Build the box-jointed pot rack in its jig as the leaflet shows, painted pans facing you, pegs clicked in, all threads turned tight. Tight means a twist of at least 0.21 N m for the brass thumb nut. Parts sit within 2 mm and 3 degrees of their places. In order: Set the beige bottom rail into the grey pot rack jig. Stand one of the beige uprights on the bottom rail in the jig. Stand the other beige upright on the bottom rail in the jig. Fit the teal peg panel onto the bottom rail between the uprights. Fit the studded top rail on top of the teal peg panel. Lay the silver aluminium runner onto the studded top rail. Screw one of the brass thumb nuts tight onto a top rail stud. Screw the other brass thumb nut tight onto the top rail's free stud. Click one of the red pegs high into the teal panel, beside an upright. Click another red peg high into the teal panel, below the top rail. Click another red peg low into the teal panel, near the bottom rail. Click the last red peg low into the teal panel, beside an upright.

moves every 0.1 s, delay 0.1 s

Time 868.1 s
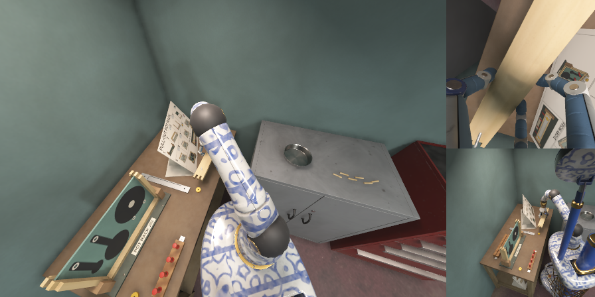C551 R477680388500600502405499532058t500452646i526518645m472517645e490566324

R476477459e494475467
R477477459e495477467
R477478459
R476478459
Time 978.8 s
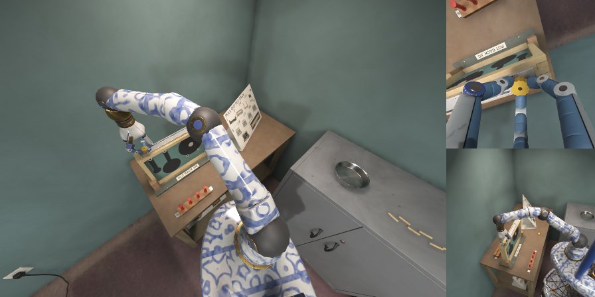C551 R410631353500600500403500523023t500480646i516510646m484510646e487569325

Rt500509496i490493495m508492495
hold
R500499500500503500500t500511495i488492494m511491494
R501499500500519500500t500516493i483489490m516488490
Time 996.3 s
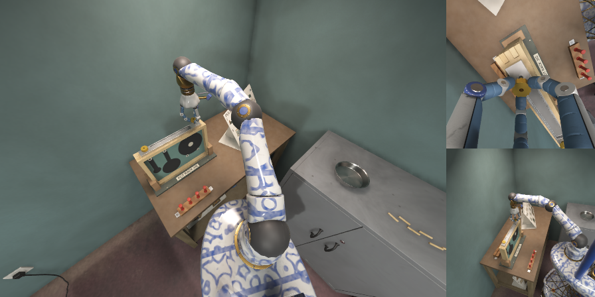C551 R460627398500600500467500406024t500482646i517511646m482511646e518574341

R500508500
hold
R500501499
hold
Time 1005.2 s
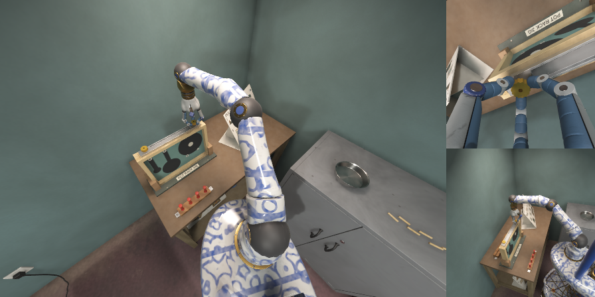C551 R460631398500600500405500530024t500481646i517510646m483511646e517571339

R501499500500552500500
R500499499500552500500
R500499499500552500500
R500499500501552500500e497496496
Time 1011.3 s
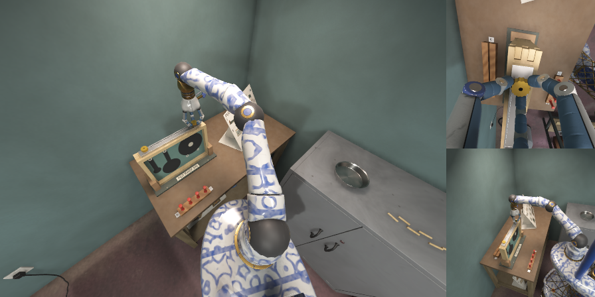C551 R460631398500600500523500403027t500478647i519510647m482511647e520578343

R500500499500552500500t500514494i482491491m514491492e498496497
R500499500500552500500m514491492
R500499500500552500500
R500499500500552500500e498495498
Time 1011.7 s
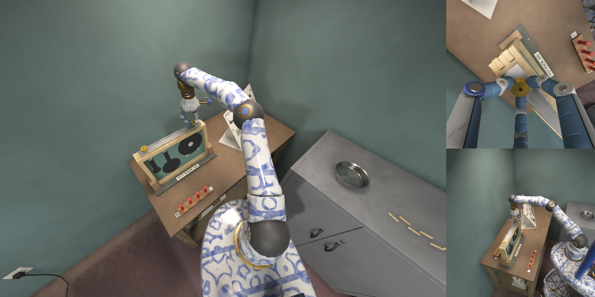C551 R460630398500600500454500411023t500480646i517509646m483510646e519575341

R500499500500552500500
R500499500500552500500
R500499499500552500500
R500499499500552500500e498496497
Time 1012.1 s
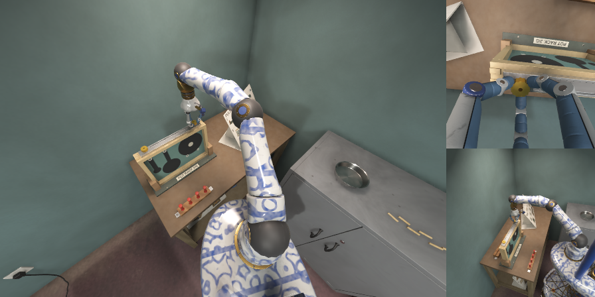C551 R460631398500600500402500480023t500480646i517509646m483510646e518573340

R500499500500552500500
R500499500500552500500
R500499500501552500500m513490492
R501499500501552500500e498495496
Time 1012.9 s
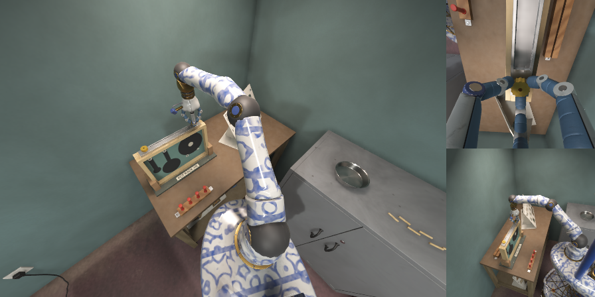C551 R460631398500600500473500596023t500480646i517509646m483510646e515568336

R500499500500552500500e498497497
R500499500501552500500
R501499499501552500500
R500499499500552500500
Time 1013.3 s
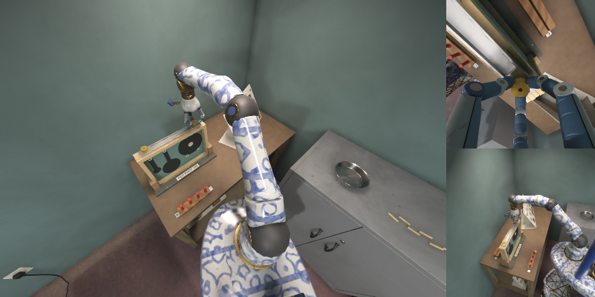C551 R460631398500600500559500581023t500480646i516510646m483510646e513566335

R500499500500552500500
R500499500500552500500
R500499499500552500500e497497497
R500499499501552500500
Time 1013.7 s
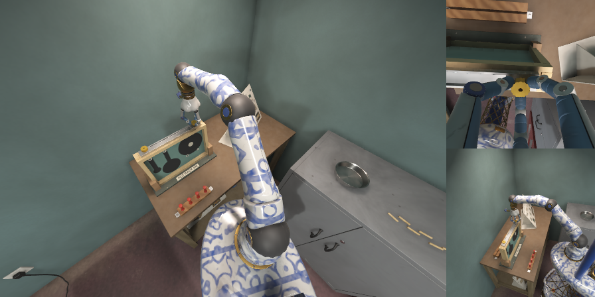C551 R460631398500600500599500514023t500480646i516510646m483510646e510564333

R500499499501552500500
R500499499500549500500
R500499500500530500500
R500499500500510500500
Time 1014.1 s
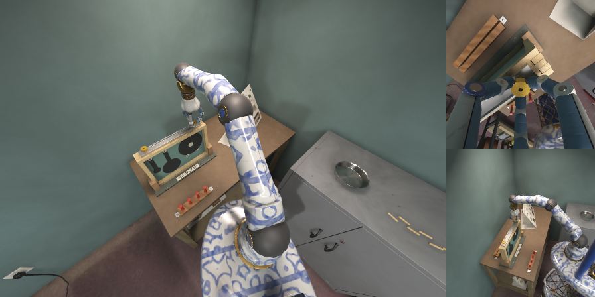C551 R460631398500600500583500444023t500480646i517510646m483510646e508563331

Rt500510496i487493494m511491494
Rt500508497i489495495m509493495
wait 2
R500499499m509493495
R500498499
hold
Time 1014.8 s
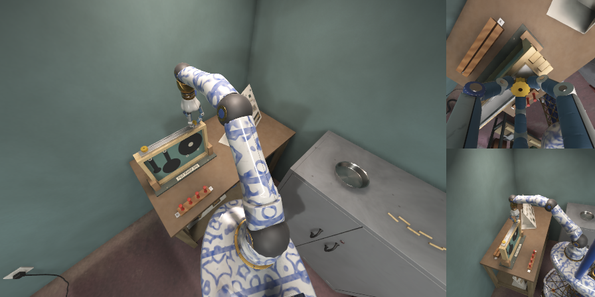C551 R460631398500600500581500441024t500480646i517510646m483510646e508563331

hold
R500498499500502500500t500507497i492496496m507494496
R500497499500503500500t500502499i497499499m502498499
R500498499500502500500t500499500i501500500m499500500
R500498500500497500500t500499500i501501500m499501500
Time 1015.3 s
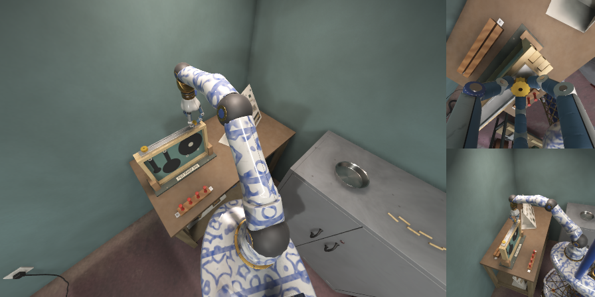C551 R460631398500600500580500440024t500480646i517510647m482510646e508562330

R500499500500478500500t500498500i501501500m498501500
R500500500500458500500t500498500i501501500m498501500e506505505
R500500500500450500500t500496500i503501500m497502500
R500500500500448500500i503501499m498501500
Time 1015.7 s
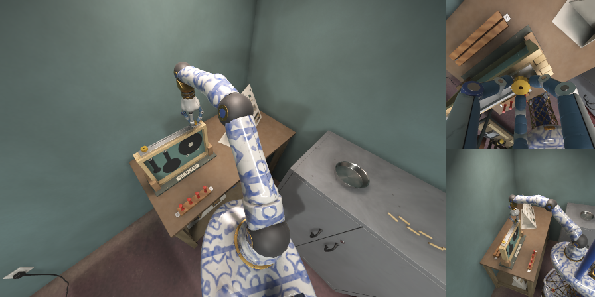C551 R460630398500600500595500469030t500477647i519512647m480511646e509563331

R500500500500448500500m498501500
R501500500500448500500i502501500
R501499500500448500500e507504507
R500499500500448499500
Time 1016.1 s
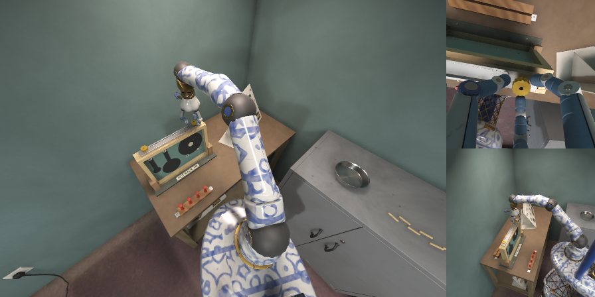C551 R460630398499600500589500546035t500474647i522513646m478512646e511564333

R500500500500448500500m499501501
R500500500499448500500
R500500500499447500500
R500500500500447500500e507506506
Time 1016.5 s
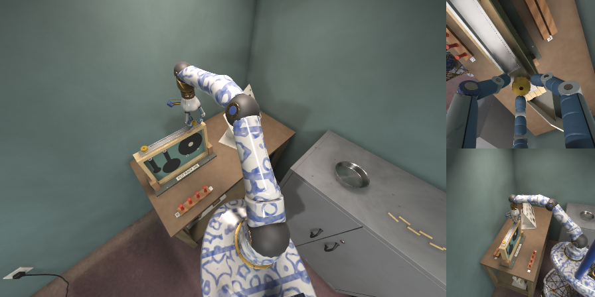C551 R460630398500600500528500596037t500474647i523513647m477513647e513566335

R500500499500448500500
R501500500500448500500
R500500500500448500500
R500499500500448500500
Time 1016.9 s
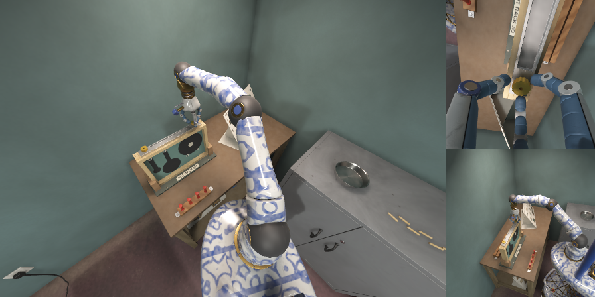C551 R460630398500600500459500591037t500474647i523513647m477513647e516569337

R500499500500448500500e504507505
R500500500500448500500
R500501500500448499500
R500500499500448499500
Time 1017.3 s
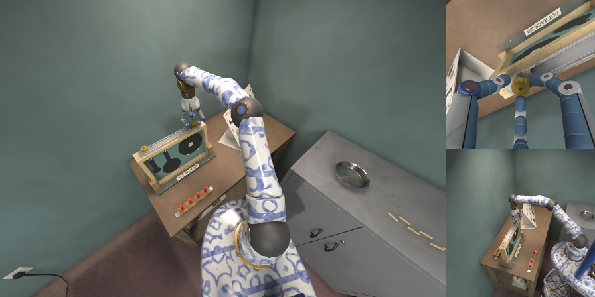C551 R460630398499600500406499534037t500474647i523513647m477513647e518571339

R500500499500448500500
R500500500500448500500e504508506
R500499500500448500500
R500500500500448500500
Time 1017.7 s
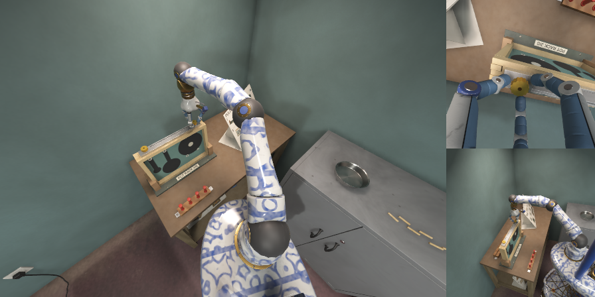C551 R460630397500600500415500448037t500474647i523513647m477513647e519573341

R501500500500447500500
R500499500500447500500
R500500500500448500500e501507504
R500500500500448500500t500503500i498499500m503498500
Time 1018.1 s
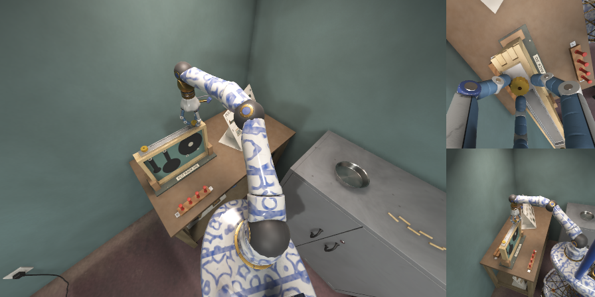C551 R460630398499600500479500402037t500474647i523513647m477513647e520575342

R500499500500448500500t500505500i496498500m505497500
R500499500500452500500t500505500i496497500m505497500
R500500500500470500500t500505500i496497500m505497500
R500500500500493500500t500501500i496497500m505497500
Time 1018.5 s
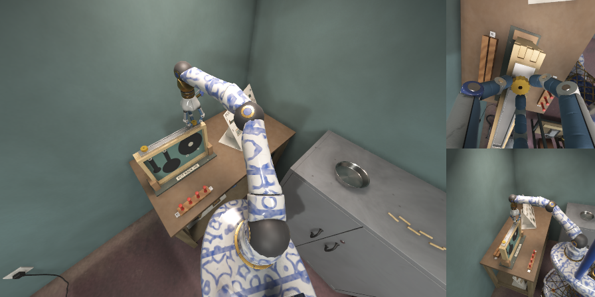C551 R460630398499600500554500416029t500478647i520511647m481511647e521577343

R500500499500521500500t500503499i497498499m504498498e501501501
R500501499500542500500t500508496i491495495m510495494
R500501500500551500500t500514494i484492492m514491492
R500500500500552500500t500514493i483492491m515490491
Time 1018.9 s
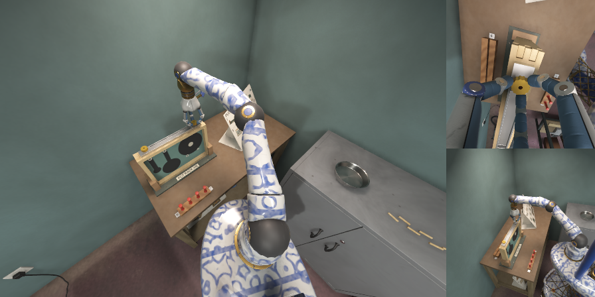C551 R460630397499600500532500405025t500479647i518509647m484510646e521578343

R500500500500552500500t500513494m514490492e498496498
R500499500500552500500
R500499500500552500500
R500500500500552500500m513489492
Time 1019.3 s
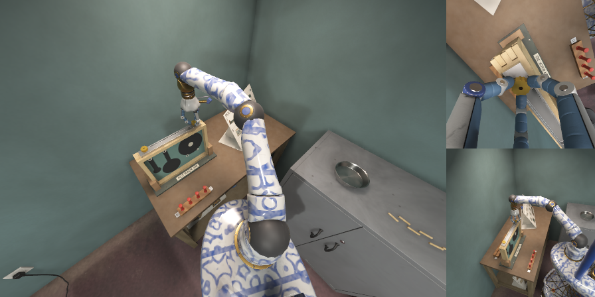C551 R460630398499600500455500411023t500480646i518509646m484510646e520575341

R500499499500552500500e498496498
R500499499500552500500
R500500500500552500500
R500500499500552500500
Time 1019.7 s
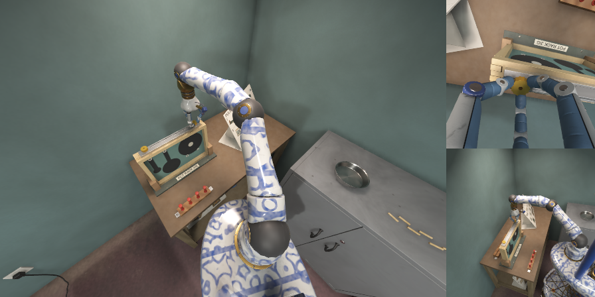C551 R460630398499600500408500461023t500480646i517509646m484510646e519573340

R500499499500552500500
R500499499500552500500e497497498
R499500500500552500500
R500500500500552500500
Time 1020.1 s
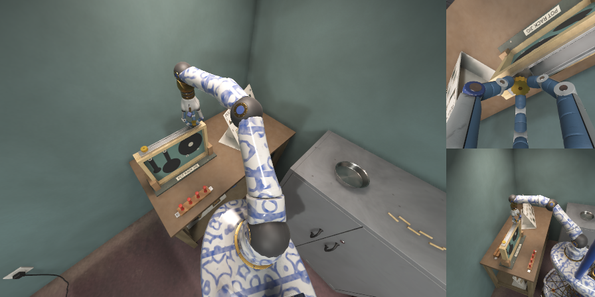C551 R460630398500600500412500548023t500480646i517510646m483509646e517570338

R500499499500552500500
R500499499500552500500
R499500499500552501500
R499500499501552500500e498496497
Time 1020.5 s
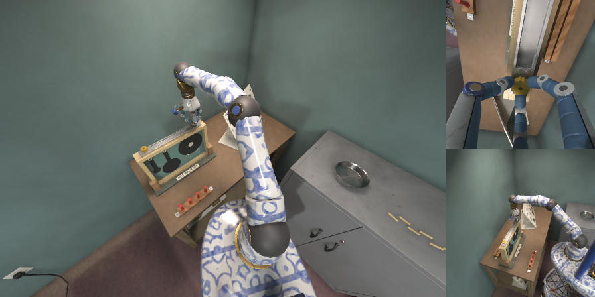C551 R460630398500600500473500596023t500480646i517510646m483509646e515568336

R500499499500552500500
R500499500500552500500
R499499500501552500500
R499499499501552500500
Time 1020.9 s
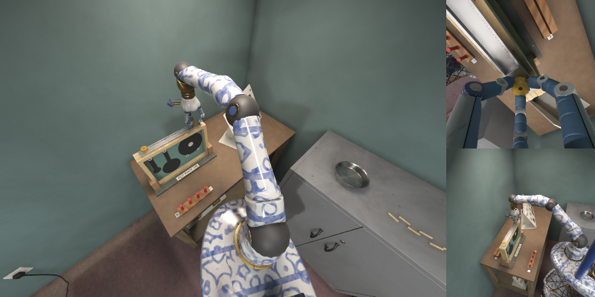C551 R460630398500600500551500586023t500480646i517510646m483510646e513566335

R500499499500552500500
R500499499500552500500i486491492e497497497
R500499499500552500500
R500499499501552500500
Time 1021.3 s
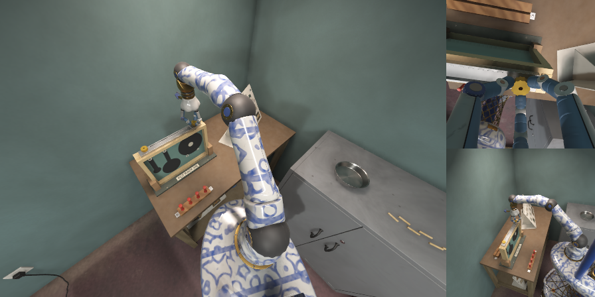C551 R460630398500600500594500533023t500480646i517510646m483510646e510564333

R500499500501552500500
R500499500500548500500
R500499500500530500500
hold
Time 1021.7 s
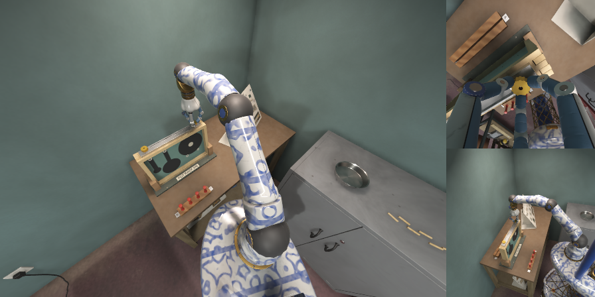C551 R460631398500600500590500456023t500480646i518510646m484510646e508563331

hold
R500499500500500500500
hold
Rt500510496i488493494m510491495
R500500500500502500500t500503499i496498499m503497499
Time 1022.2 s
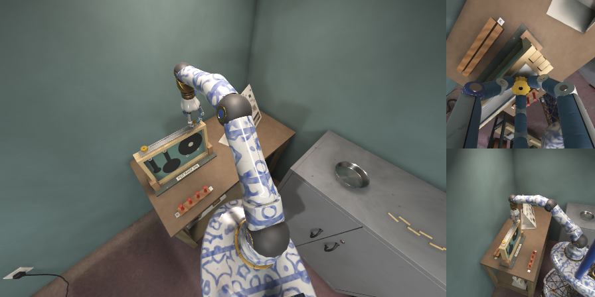C551 R460631398500600500581500441023t500480646i518510646m484510646e507563331

R500500500500503500500t500499500i501500500m499500500
R500500500500502500500t500499500i501501500m499501500
R500501500500497500500t500498500i501501500m499501500
R500501500500478500500t500498500i502501500m498501500e505502503
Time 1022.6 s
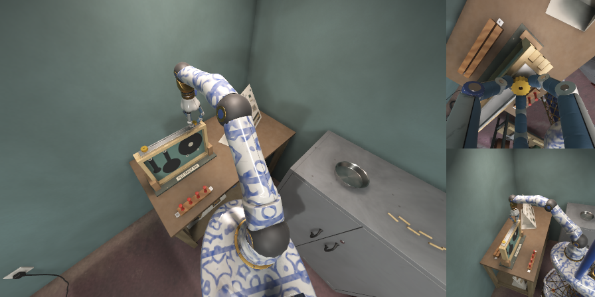C551 R460631398500600500580500440027t500478647i519510646m482511647e507563331

R501500500500458500500t500497500i503502500m497502500
R501500500500449500500
R500500499500448500500t500498500m497501500
R500499500500448500500
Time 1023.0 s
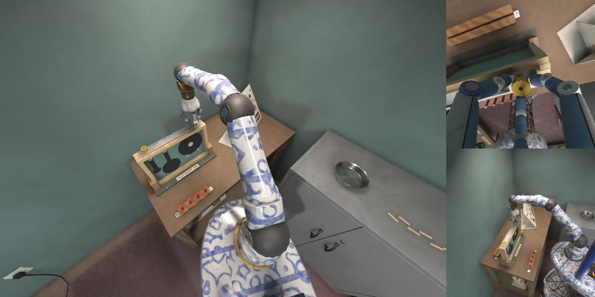C551 R460631398500600500600500498033t500475647i522512647m480513647e509564332

R500499500500448500500t500499500e508506506
R500500500500448500500t500499500m499500500
R501500500500448500500
R500499500499448500500
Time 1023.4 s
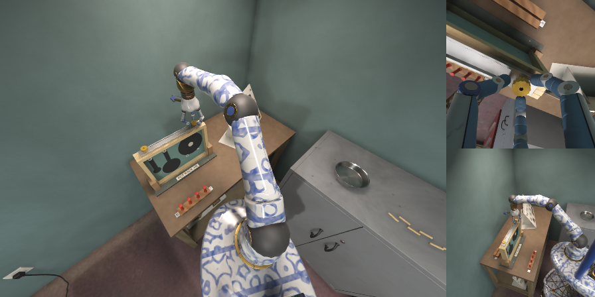C551 R460630398500600501571500570036t500474647i522513647m478513647e512565334

R500500500499448500500
R500500500500448500500
R501500500500448500500e507505505
R500500500500448500500
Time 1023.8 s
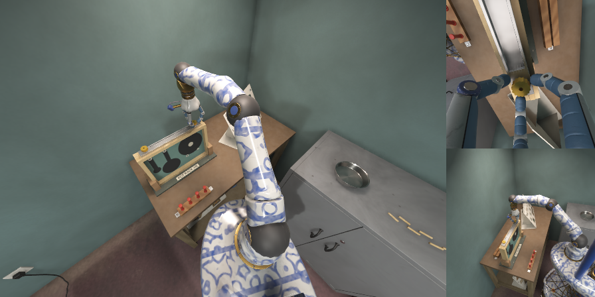C551 R460630398500600500499500600036t500474647i522513647m478513647e514567336

R500500501500448500500
R500500500500447500500
R500499499500447500500e506507506
R501499500500448500500
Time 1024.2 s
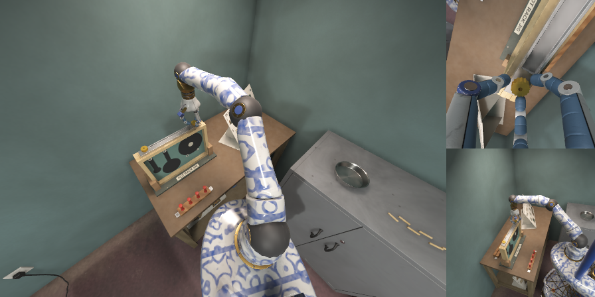C551 R460631398499600500427499568036t500474647i522513647m478513647e516569338

R500500500500448500500
R500500499500448499500
R500500500500448499500
R500500501500448500500
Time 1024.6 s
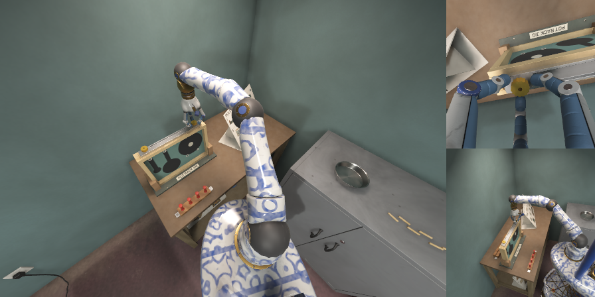C551 R460630398500600500400500495036t500474647i522513647m478513647e518572339

R500500500500448500500e504507505
R500500499500448500500
R500500500500448500500
R500499500500448500500
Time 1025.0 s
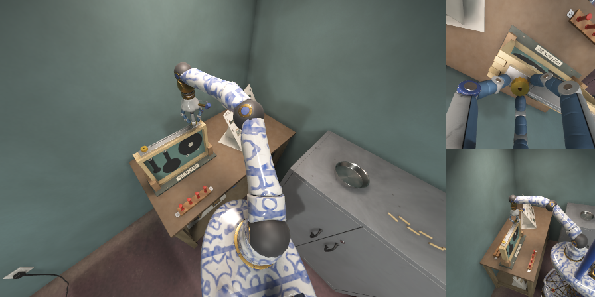C551 R460631398499600500434500425036t500474647i522513647m478513647e520574341

R500500499500448500500e502507504
R501500500500448500500
R501499500500448500500t500503500i498499500m502499500
R500500500500447500500t500505500i496498500m504498500
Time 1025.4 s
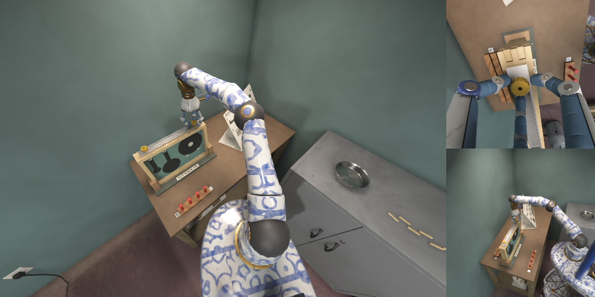C551 R460630398499600500499500400036t500474647i522513647m478513647e521577342

R499500500500451500500t500505500i496498500m504498500e501506503
R500500500500470500500t500505500i496498500m504497500
R500500500500493500500t500501500i496498500m504497500
R500500499500519500500t500501499i499499499m502499499
